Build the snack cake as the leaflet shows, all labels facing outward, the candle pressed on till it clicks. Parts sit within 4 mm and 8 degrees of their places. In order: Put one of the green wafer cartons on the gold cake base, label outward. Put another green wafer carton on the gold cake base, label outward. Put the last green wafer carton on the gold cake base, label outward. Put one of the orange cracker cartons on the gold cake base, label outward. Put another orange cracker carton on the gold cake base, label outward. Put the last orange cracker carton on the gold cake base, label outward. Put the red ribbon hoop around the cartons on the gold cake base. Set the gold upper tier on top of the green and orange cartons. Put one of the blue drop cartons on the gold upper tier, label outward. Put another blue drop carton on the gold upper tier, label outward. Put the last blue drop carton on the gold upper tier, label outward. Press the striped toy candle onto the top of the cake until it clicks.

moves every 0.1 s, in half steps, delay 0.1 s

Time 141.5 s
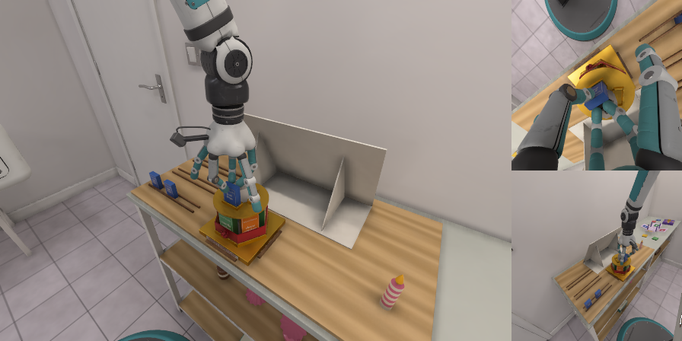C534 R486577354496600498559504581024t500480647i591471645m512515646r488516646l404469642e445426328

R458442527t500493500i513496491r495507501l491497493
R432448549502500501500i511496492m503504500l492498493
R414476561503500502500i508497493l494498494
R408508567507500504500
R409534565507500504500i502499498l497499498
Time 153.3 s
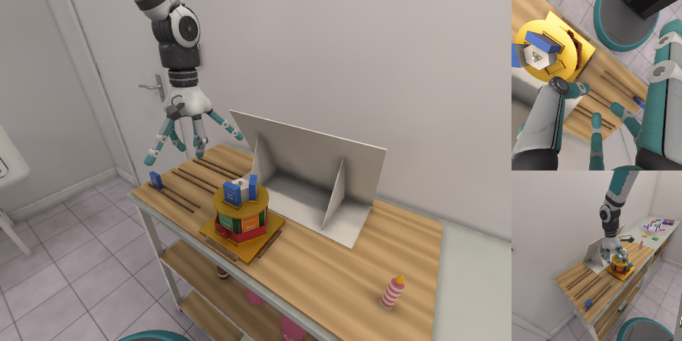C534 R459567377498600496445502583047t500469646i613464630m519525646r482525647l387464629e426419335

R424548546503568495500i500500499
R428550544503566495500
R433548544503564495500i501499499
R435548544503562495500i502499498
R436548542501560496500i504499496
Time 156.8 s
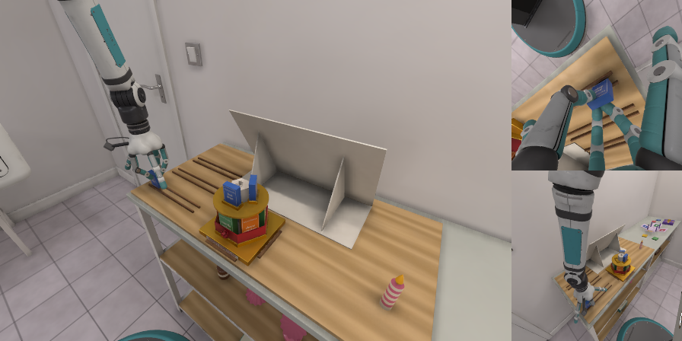C534 R415605406505600496559500581013t500484646i607465634m508512646r493511646l393465634e407448373

R515434488500512500500i494502505r502493496l506502505
R526420479502530501500i494502504m498494497l506502504
R537414469502546501500
R545418460502558501500
R547424454502564501500i496501502r502493497l504501503
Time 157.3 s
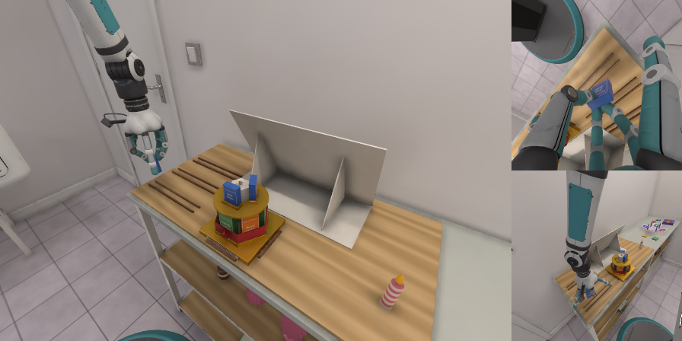C534 R420588402504600496575500566013t500484646i599468640m508512646r493511646l401468640e410433361

R546426451502564501500i495501503l505502503
R548430448502564501500i495502503l504501502
R552434446502564501500i496501502m499494497l500500499
R557438446502564501500r502492496l501500500
R559442443503564499500i498501501l504501502
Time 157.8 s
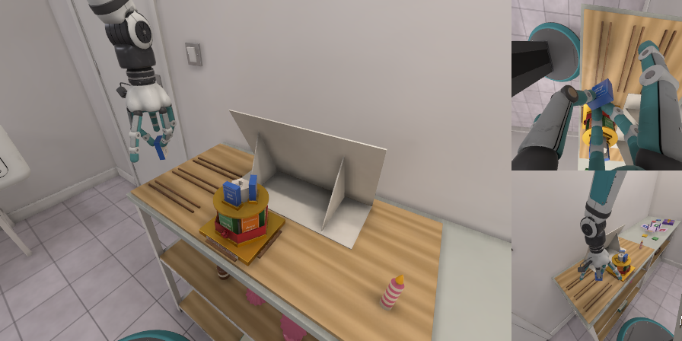C534 R434568389500600498599500510013t500484646i593470644m508512646r493511646l405469643e414418341

R563448444503564499500i498501501r501492496l505502503
R568454444501562498500
R573462447501562498500
R580472452502564497500
R586486456502564497500
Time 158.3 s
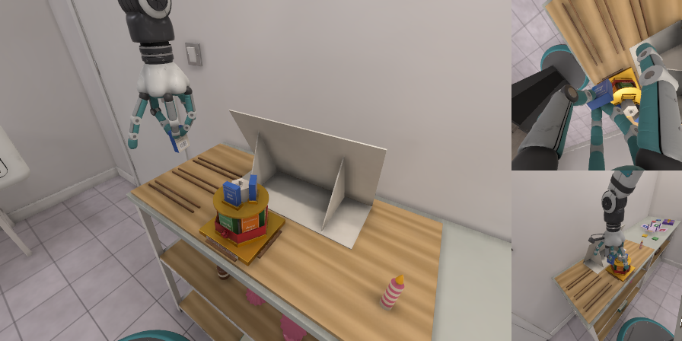C534 R454554373500600501584501445013t500484646i590471645m508511646r492511646l410471645e416411324

R590502466499564497500
R590518476499560497500
R585536487501548496500
R570548496501534496500
R547552502499518497500
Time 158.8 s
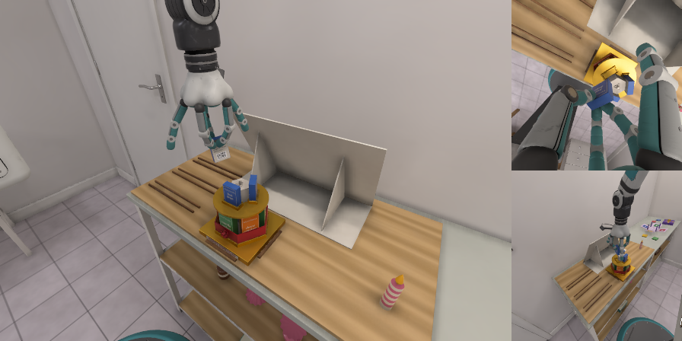C534 R478558366502600501544500410013t500484646i590471645m508511646r492511646l410471645e427415324

R526554500501506498500t500509495i499500500m500494498r500492497
R512554496
R506550494
R502536497
R501520498
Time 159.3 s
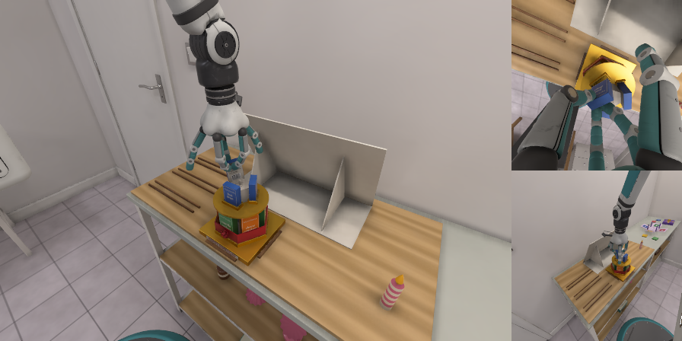C534 R484572366503600501538500408013t500484646i589471645m508511646r492511646l410471645e439424331

R498508499
hold
hold
R499498497
hold
R503502495499496502500
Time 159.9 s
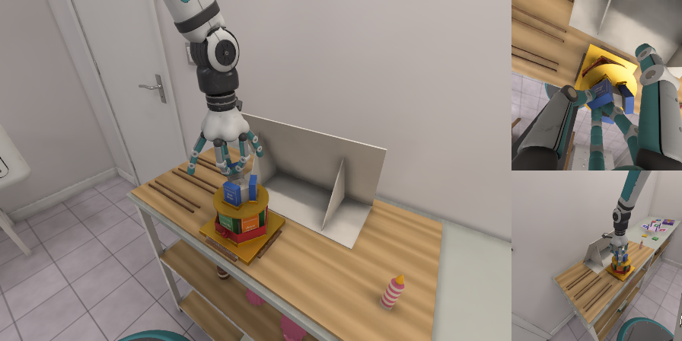C534 R484575366503600502539500408013t500484646i589471645m508511646r492511646l410471645e441425332

R504506493501494503500
R503506492502492504500
R500506493
R496506495
R492506497m501494498
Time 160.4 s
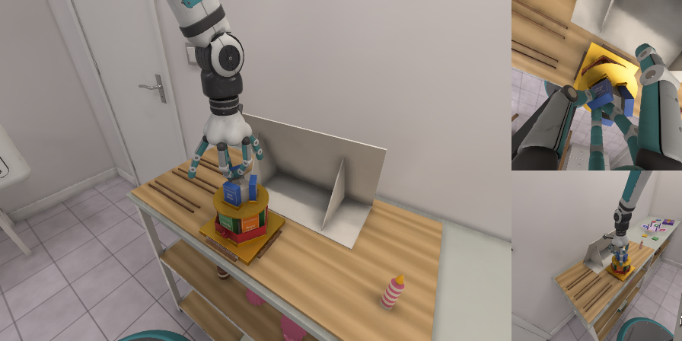C534 R485577365501600502543502410013t500484646i589471645m508511646r492511646l410471645e442427332

R491504499
R494506498499498502500
R503506499499498509500
R510506499500498514500
R511504498500496514500
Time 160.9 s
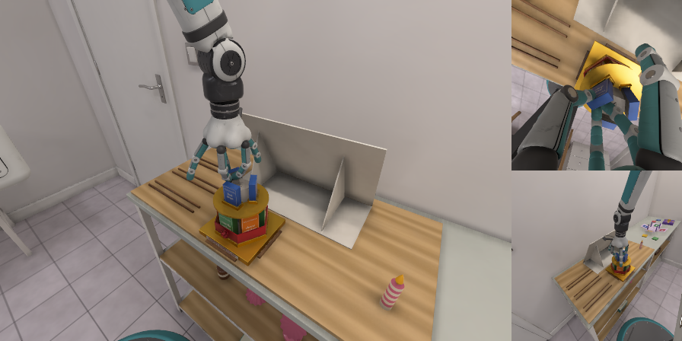C534 R484579365498600501544502410013t500484646i589471645m509511646r492511646l410471645e444428333

R508502498500496512500
hold
hold
R498496499t500509496m501496499r500494498
R498494499t500504498m501498499r500497499
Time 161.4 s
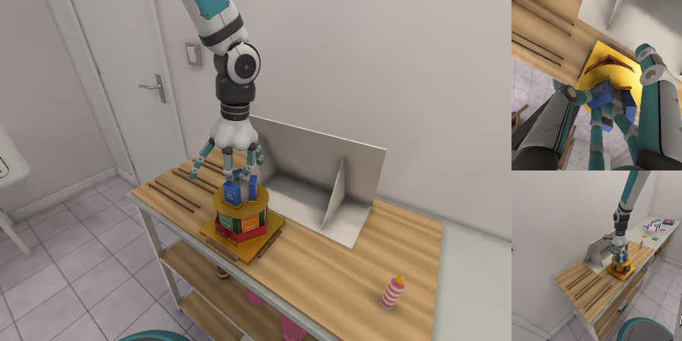C534 R485579365490599501546505411013t500483646i589471645m508511646r492510646l410471645e447431333

Rt500499500m500500499r500500499
R499496497r499500500
Rm501501500r499501500
Rt500500499r499501500
R498492499t500498499m502502500r498502500
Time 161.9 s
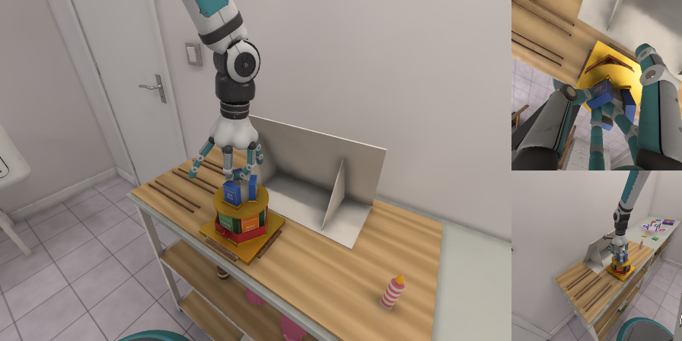C534 R485579365490599501545505411017t500481647i589471645m509512646r491512647l410471645e447430333

R499482497t500494500i506498497m504505501r495506500l495498497
R502466494t500491500i514495492m506508500r493509500l487496492
R509450487t500489500i516495490m507510500r493511500l484495489
R531440468500494500500t500491500i514496490m506509500r494509500l487496491
R553442444499486497500t500496500i510497492l490497492
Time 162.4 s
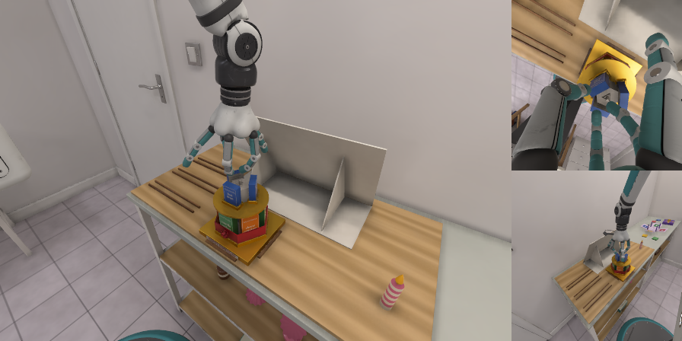C534 R487570363490599501546506411039t500470646i603466637m516521646r484521646l397467637e444426330

R572460430499480497500i507498494l493498494
R581480424499476497500l495498496
R590500425499472497500
R591514428501472496500i502499499l499499499
R590524432501474496500
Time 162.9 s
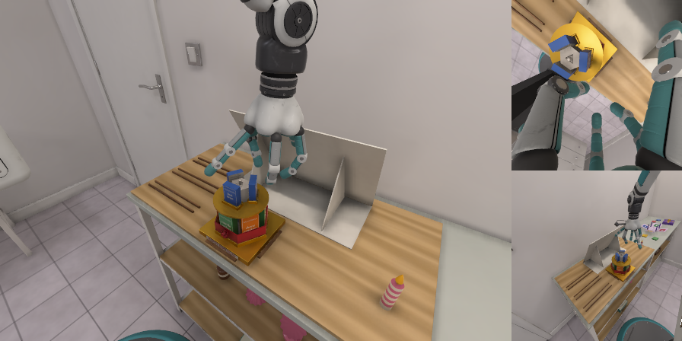C534 R509564344492600500564505424048t500468646i612464630m518525646r481525646l387463629e448426320

R589530437499474494500
R590538440499472494500
R589542441501472496500
R589542441502474494500
R588544443502474494500
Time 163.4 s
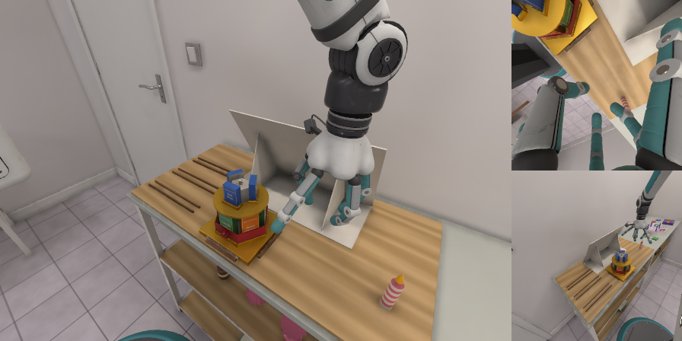C534 R535574327496600499582503443048t500468646i613463629m518525646r481525646l388463629e464439313

R588544443502472494500
R587542445501474496500
R579534449502480497500
R566528455502488497500
R546518466
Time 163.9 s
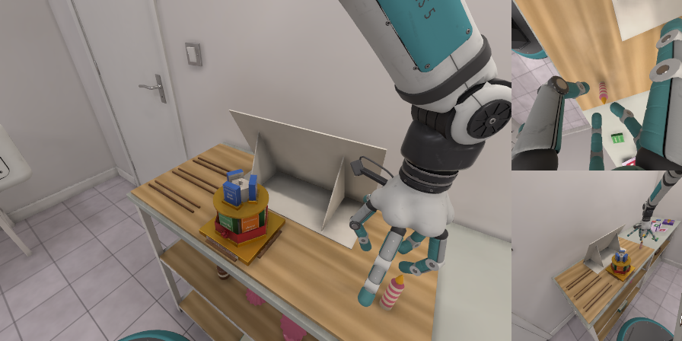C534 R557585314498600500592502462048t500468646i613463629m518525646r481525646l388463629e478459306

R525510480499498497500
R510502492
hold
hold
hold
hold
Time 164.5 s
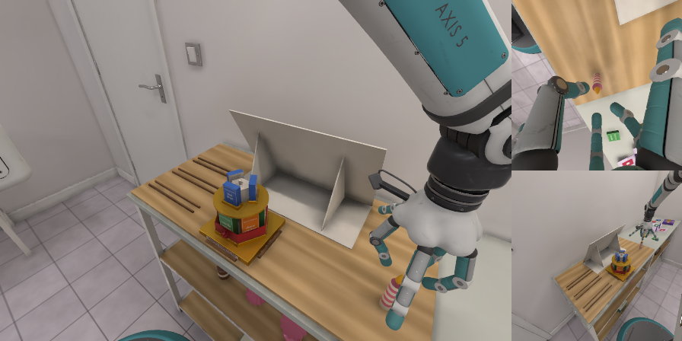C534 R565588309500600500593500464048t500468646i613463629m518525646r481525646l388463629e481467303

hold
hold
R496498499
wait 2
R497496501
R497498501t500501500m500499500r501499500
R497506501t500504500m498497500r503496500
R498518499t500504500
R498532499t500504500m497497500r503496500
R497544501t500504500m497497500r503496500
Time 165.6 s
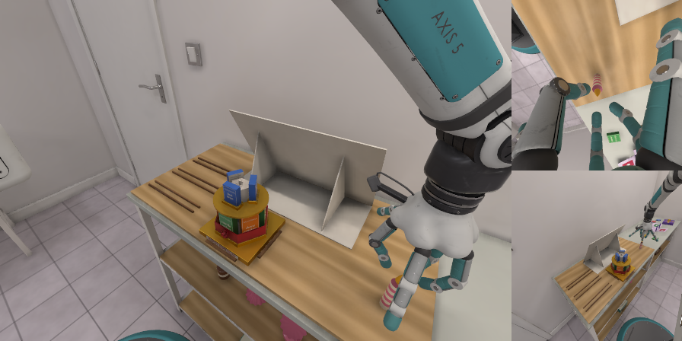C534 R565590309500600500593500464042t500471646i613463629m517523646r483523646l388463629e481469303

R497550501t500504500m497497500r503496500
R498546499t500504500m498496500r503496500
R497536498t500504500m498496500r503496500
R497524501t500504500m498496500r503496500
R497510501t500504500m497496500r503496500
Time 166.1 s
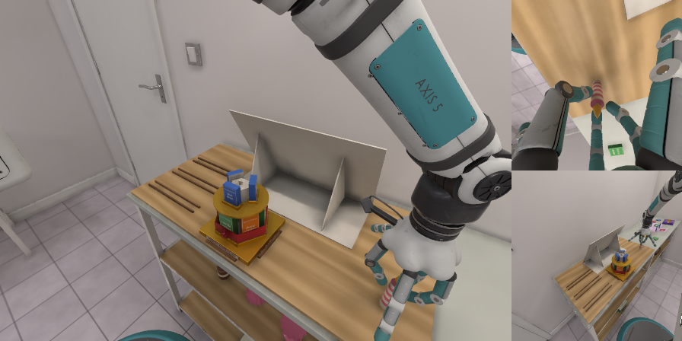C534 R565603309500600500593500464029t500477646i613463629m514519646r487517647l388463629e484478303

Rt500504500m497496500r503496500
Rt500504500m497496500r503496500
Rt500504500m497496500r503495500
Rt500501500m499499500r501498499
Rt500509494i497501502m495493495r506492494l502501502
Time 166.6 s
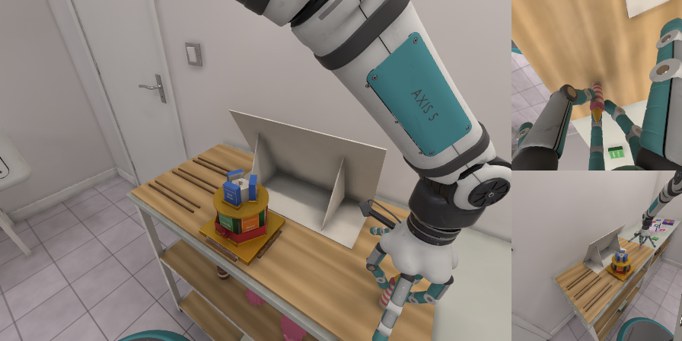C534 R565604309500600500593500464019t500482647i613463629m510514647r491513648l388463629e484479304

Rt500518488i494502505m490487490r510486489l506502505
Rt500524484i494502505m487483486r513482485
R498488499t500523485i494502505m488484487r513483486l506502505
R496476499i494502505r512483487l506502505
R491458503i494502504m489484488l506502505
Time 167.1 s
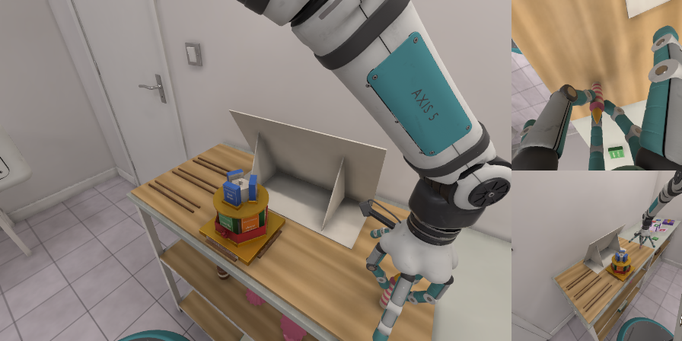C534 R565604309500600500593500464015t500483646i607465634m509512646r492511646l393465634e484479303

R483442508i494502504l506502504
R469426518i494502504l506502504
R454418527i493502504l506502504
R442414534i493502504l507502504
R436418539i493502504l505502503
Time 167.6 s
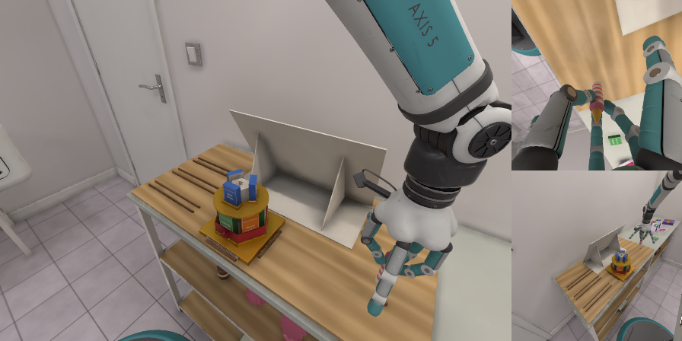C534 R558587313500600500593500464015t500483646i597468641m509512646r492511646l402468641e478461305

R432422541
R429426542i496501502l503501501
R428428544
R426432547
R424436550l502501501
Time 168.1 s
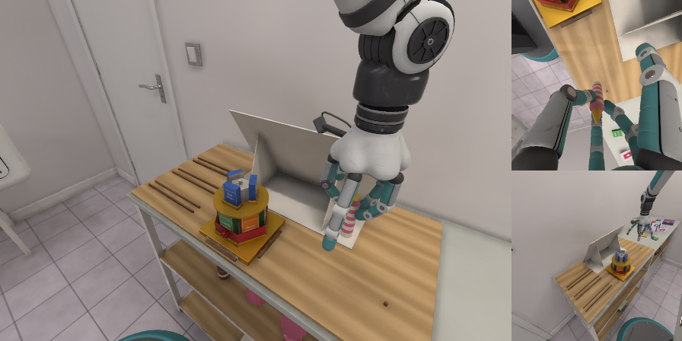C534 R540566324501600500593499464015t500483646i590471645m509512646r492511646l409470644e463437310

R423438552
R422444554
R419450554
R415458557
R414468558
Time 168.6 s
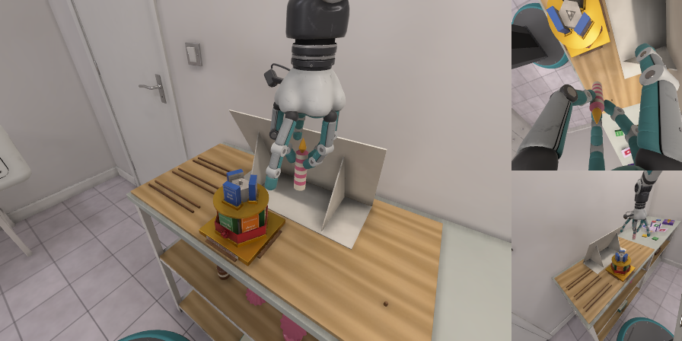C534 R519551339501600500593499464015t500483646i589471645m509512646r492511646l411471645e445422314

R413486560
R416504559
R424524553
R438540543
R459550526
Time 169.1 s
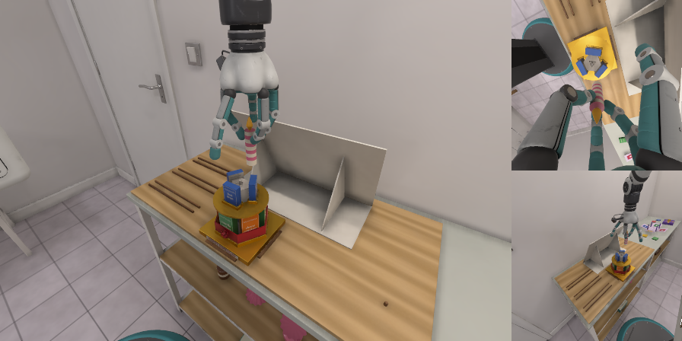C534 R496549355500600500593499464015t500483646i589471645m509512646r492511646l411471645e432416319

R481550511
R493538503
R499524497
R499510497
hold
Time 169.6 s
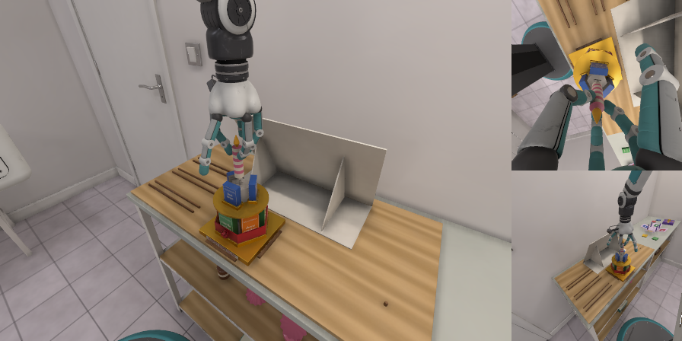C534 R490560360500600500593500464015t500483646i589471645m509512646r492511646l411471645e436419324

hold
R499498497
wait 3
R502500497
hold
hold
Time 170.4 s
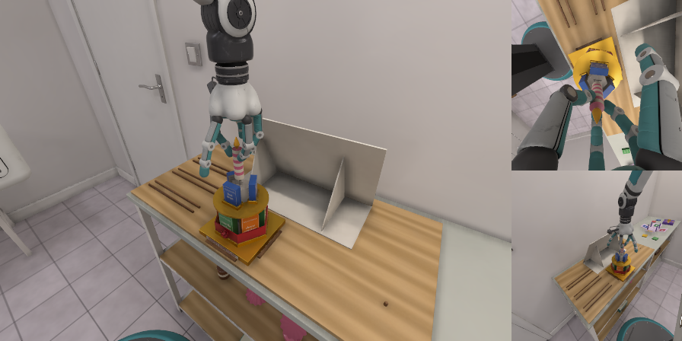C534 R490561359500600500593500464015t500483646i589471645m509512646r492511646l411471645e437419324

hold
R499498497502500501500r511483487
R502500497502500504500
R502504497
R499508497
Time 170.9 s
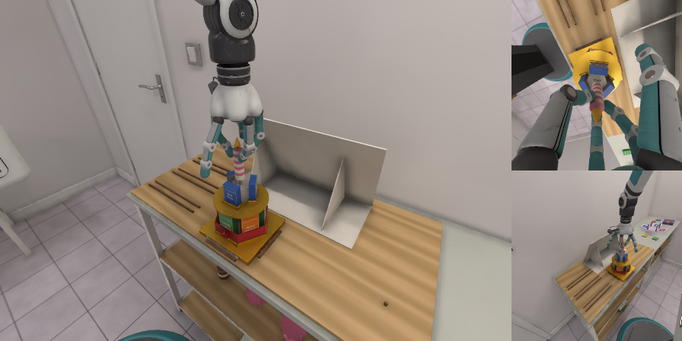C534 R491562359499600501593502464015t500483646i589471645m509512646r492511646l411471645e437420324

R498512499
R497514498
R498512499
R498512499
R499512497
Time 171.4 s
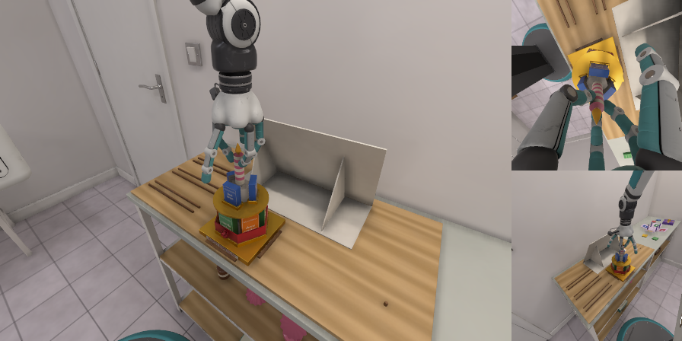C534 R491565359498600501593502464015t500483646i589471645m509512646r492511646l411471645e440421325

R499510497
R499512497
R499516497
R499518497
R499522497t500522486m488484488r512483487
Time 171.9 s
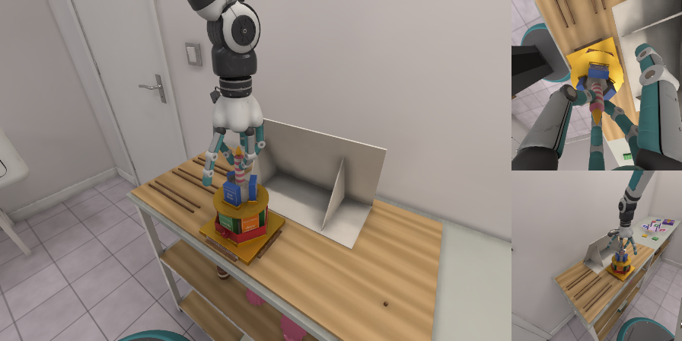C534 R491567359498600501593502464015t500484645i589471645m509512645r492511646l411471645e441422326

hold
hold
R499516497
R499512497
R499506497
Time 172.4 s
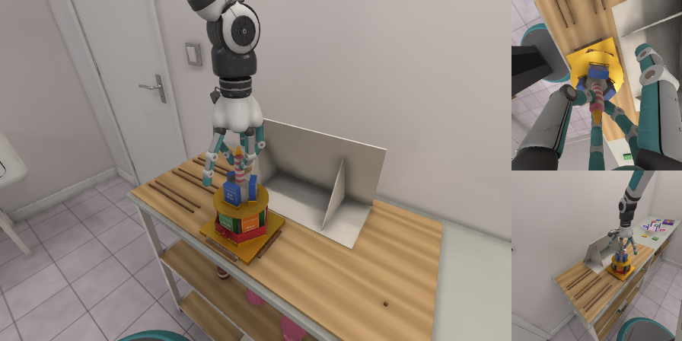C534 R491567359498600501593502464015t500484645i589471645m509512645r492511645l411471645e441423326

R498500496
R499496497
R499494497
R499492497
hold
R499494497
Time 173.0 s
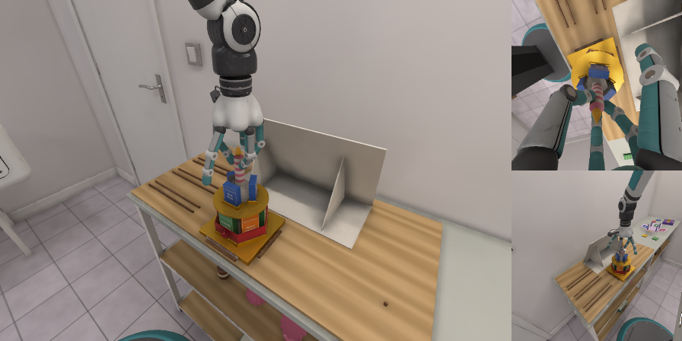C534 R491566359498600501593502464015t500483646i589471645m509512646r492511646l411471645e440422325

hold
Rt500517490m491488491r510487491
Rt500506497m497496497r503495497
Rt500499500m500501500r499500500
hold
Rt500500499m500500499r500501499
Rt500500499m501500499r500501499
Rt500498499m502502500r498503500
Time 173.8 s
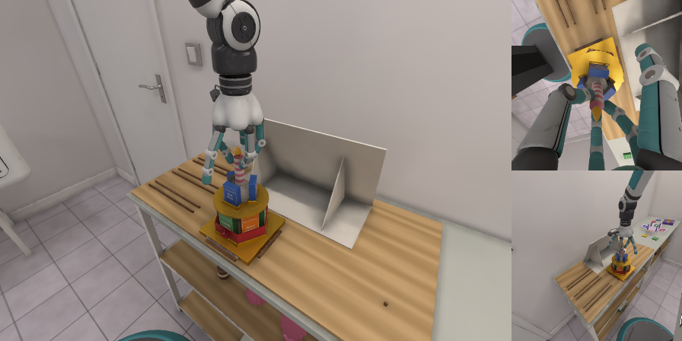C534 R491566359498600501593502464019t500481646i589471645m510514646r490512646l411471645e440422325

Rt500494499i508498496m505506500r495507500l492497496
Rt500489500i513496492m506509501r493510501l487496492
Rt500488501i513496492m507510501r492511501l487496492
Rt500488501i513496491m507510501r492511501l487496491
Rt500491500i510497493m506509500r494509500l490497493
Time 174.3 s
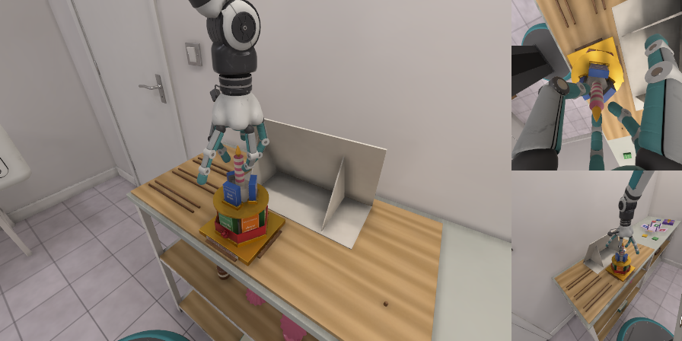C534 R491566359498600501593502464044t500468646i602467638m517523646r483524647l399467638e440422325

Rt500496500i508497494m504506500l492497493
Ri505498496r498503500l495498495
R499498497l496499497
R499490497
R498478499i501500499
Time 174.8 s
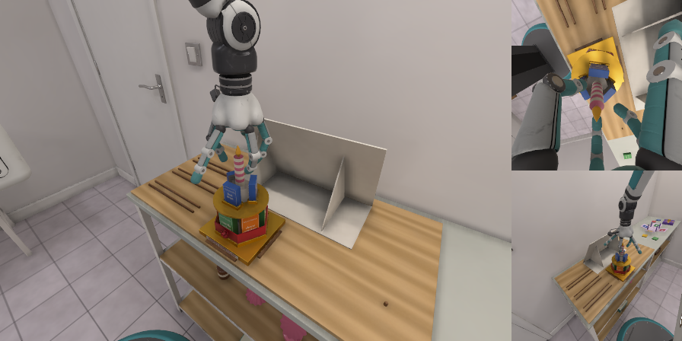C534 R491565359498600501593502464060t500462646i612463630m522531646r478531647l387464629e440422325

R498460499
R498444499
R498428496
R494418494
R479424484
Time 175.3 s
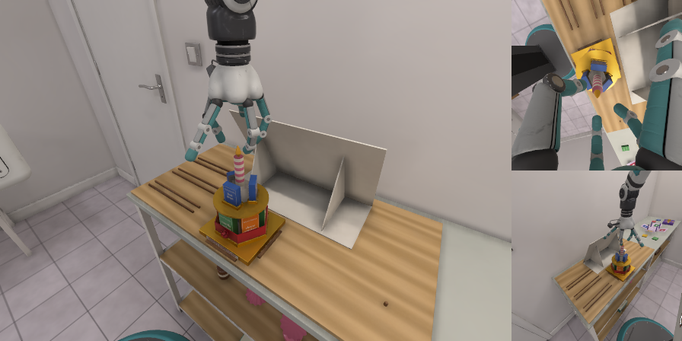C534 R490551359498600501593502464060t500462646i613463629m522531646r478531647l387464629e433416321

R460438469
R444460458
R435478453
R440490456
R449494461
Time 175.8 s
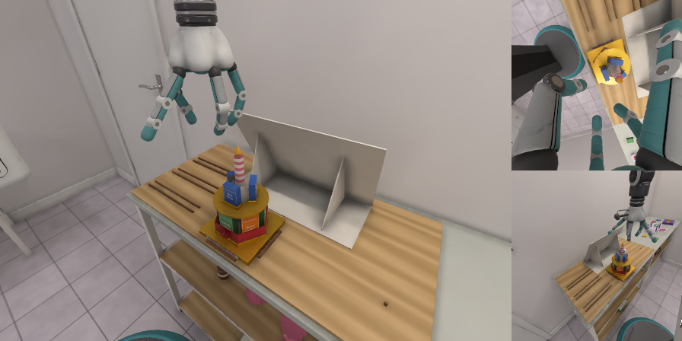C534 R477539349499600501593502464060t500462646i613463629m522531646r478531647l387464629e416408310

R465496472
R480496482
hold
R499500497
hold
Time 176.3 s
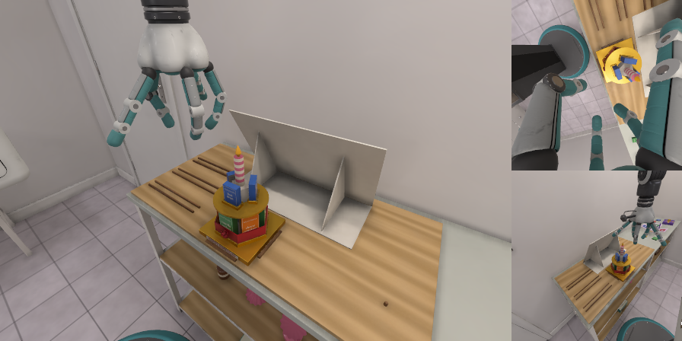C534 R470538344498600501593502464060t500462646i613463629m522531646r478531647l387464629e408406305

hold
hold
hold
hold
hold
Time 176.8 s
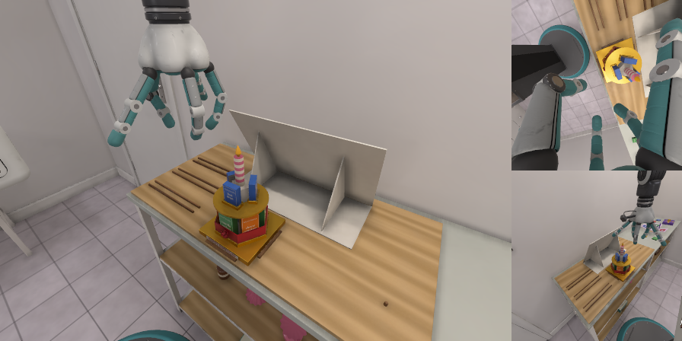C534 R470538344498600501593502464060t500462646i613463629m522531646r478531647l387464629e408406305

hold
hold
hold
hold
hold
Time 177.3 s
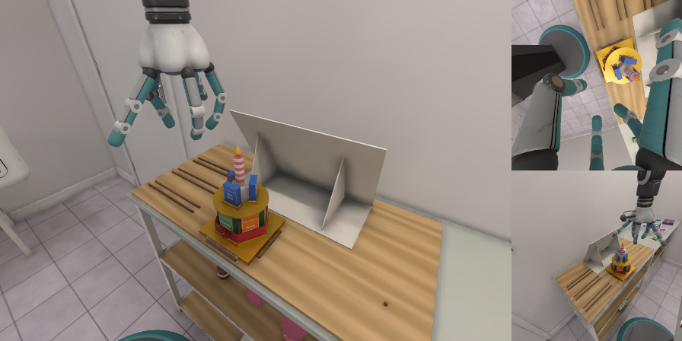C534 R471538344498600501593502464060t500462646i613463629m522531646r478531647l387464629e408406305

done
